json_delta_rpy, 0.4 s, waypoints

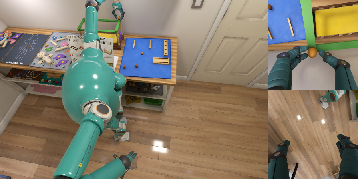R 112 -455 64, 1 1 -100, 64 77 1, 126, tips 0 -75 146, 12 74 147, -12 74 147. L 249 777 248, 0 0 -100, -88 48 0, 30, tips 0 24 145, 12 -23 146, -12 -23 147. Base. Camera 195 -501 1024, 5 51 -86, 98 -19 -5

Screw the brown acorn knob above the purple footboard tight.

{"right": {"position": {"x": -0.1, "y": -0.1, "z": -0.1}, "index": {"index_x": 0.0, "index_y": -0.1, "index_z": 0.0}, "middle": {"middle_x": 0.0, "middle_y": -0.1, "middle_z": 0.0}}, "left": {"position": {"x": 0.2, "y": -2.2, "z": -0.4}, "rotation": {"roll": -0.4, "pitch": 0.2, "yaw": 52.8}, "grip": 0.23, "thumb": {"thumb_x": 0.0, "thumb_y": -0.6, "thumb_z": -0.1}, "index": {"index_x": 0.0, "index_y": -0.1, "index_z": -0.1}, "middle": {"middle_x": 0.0, "middle_y": -0.1, "middle_z": -0.1}}, "base": {"forward": -0.1, "left": 0.0, "turn_left": 0.0}}
